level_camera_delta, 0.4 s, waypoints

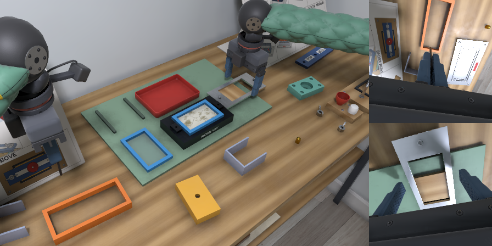R 206 620 810, 0 100 -1, 64 -1 -77, 98. L -200 469 385, 4 100 2, 53 -1 -85, 4. Base. Camera 667, 4 70 71, 100 -6 0

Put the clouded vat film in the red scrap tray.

R466479448501501501464 L500500500500500500496 B500500500
